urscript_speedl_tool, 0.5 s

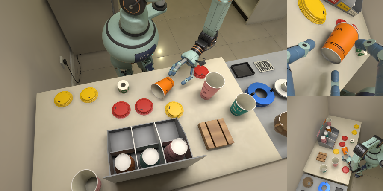R 169 756 530, -63 42 -65, -78 -38 50, 82, tips 0 -49 146, 42 24 147, -42 25 147. Base. Camera 823, 0 88 48, 100 0 0

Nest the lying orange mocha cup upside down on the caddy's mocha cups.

speedl(in_tool([-0.016, 0.016, 0.005, -0.18, 0.17, -0.12]), a=5)
rq_move(108)
set_thumb([0.000, 0.000, 0.000])
set_index([0.000, 0.000, 0.000])
set_middle([0.000, 0.000, 0.000])
set_base([0.000, 0.000, 0.000])
